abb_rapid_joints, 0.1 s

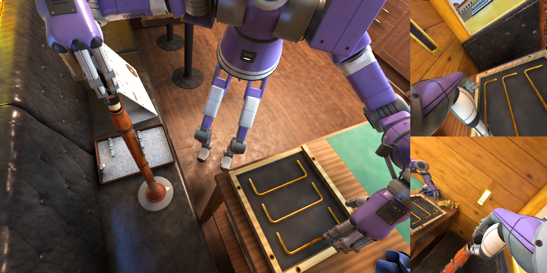R joints 90 65 -20 116 94 -78 3, 484 -223 675, 22 21 -95, 71 63 30, 16, tips 18 30 124, 25 60 126, 6 61 125, -10 43 56. L joints 49 56 0 108 70 -82 -11, 501 340 447, -1 1 -100, -88 48 1, 96, tips 15 12 123, 21 -106 124, 4 -106 125, -13 -107 122. Torso joints 370. Base. Camera 679 -9 936, -51 -7 -86, -29 95 9
T_ROB_R: MoveAbsJ [90.4,65.1,-20.0,116.0,94.3,-78.3,3.5], vmax, fine, tool0;
T_ROB_R: g_MoveTo 15.6;
T_ROB_R: Set_thumb [17.7,30.0,124.3];
T_ROB_R: Set_index [24.8,59.7,125.8];
T_ROB_R: Set_middle [5.8,61.4,124.8];
T_ROB_R: Set_ring [-9.8,43.3,55.7];
T_ROB_L: MoveAbsJ [49.2,56.0,0.0,107.7,69.6,-81.8,-11.0], vmax, fine, tool0;
T_ROB_L: g_MoveTo 96.0;
T_ROB_L: Set_thumb [15.0,12.0,123.1];
T_ROB_L: Set_index [21.1,-105.7,124.2];
T_ROB_L: Set_middle [4.0,-106.2,125.3];
T_ROB_L: Set_ring [-12.5,-106.9,121.6];
Set_torso [370.2];
Set_base [0.0,0.0,0.0];

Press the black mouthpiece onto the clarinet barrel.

T_ROB_R: MoveAbsJ [91.9,64.5,-21.1,115.5,94.2,-80.2,3.7], vmax, fine, tool0;
T_ROB_R: g_MoveTo 0.2;
T_ROB_R: Set_thumb [22.2,64.3,109.1];
T_ROB_R: Set_index [20.7,40.1,117.6];
T_ROB_R: Set_middle [5.1,46.6,117.8];
T_ROB_R: Set_ring [-9.8,42.9,55.6];
